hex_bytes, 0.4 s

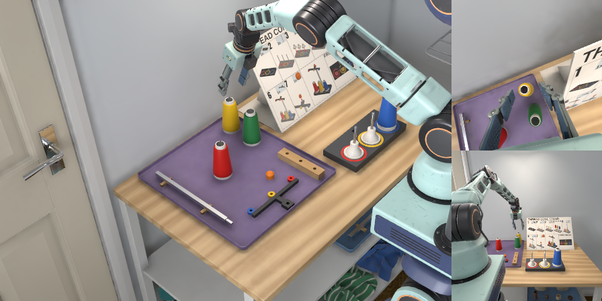R -53 1109 1612, -22 93 31, 79 -1 61, 64. Base. Camera 1287, -4 65 76, 100 7 0

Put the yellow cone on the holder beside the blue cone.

82378F8D482A8017C1890800800800
